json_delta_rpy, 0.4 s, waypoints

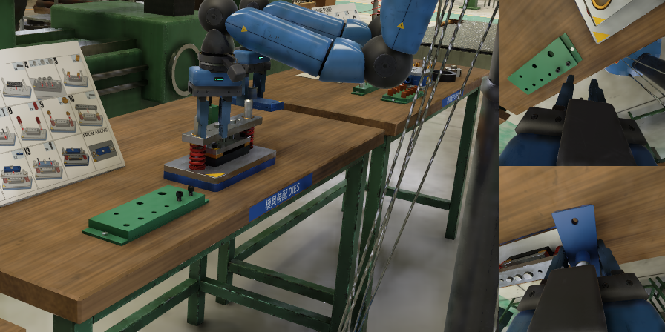R 459 -202 129, -2 3 -100, -46 -89 -2, 56. L 470 203 151, 0 0 -100, -90 -44 0, 31. Base. Camera 203 1577 529, 13 -94 -30, -99 -16 7

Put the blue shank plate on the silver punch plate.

{"right": {"position": {"x": -1.1, "y": 57.8, "z": 62.1}, "rotation": {"roll": 1.2, "pitch": 1.2, "yaw": -24.7}, "grip": 0.49}, "left": {"position": {"x": -0.4, "y": 0.1, "z": 0.0}}}
